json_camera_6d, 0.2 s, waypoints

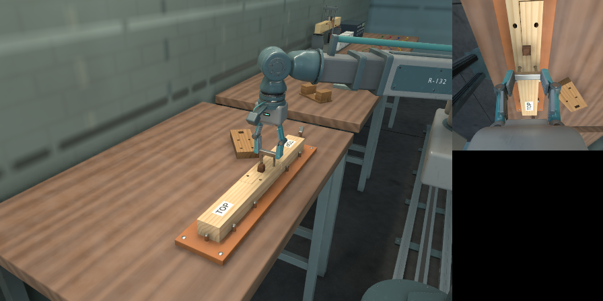R 112 -1 928, -1 89 46, -86 -24 46, 49. Camera 522, 0 -89 -46
{"arm": {"position": [0.112, -0.001, 0.928], "rotation": [-0.517, 0.388, -0.763, -0.856, -0.240, 0.458], "gripper": 0.049}}

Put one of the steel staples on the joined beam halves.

{"arm": {"position": [0.112, 0.009, 0.933], "rotation": [-0.517, 0.388, -0.763, -0.856, -0.240, 0.459], "gripper": 0.040}}
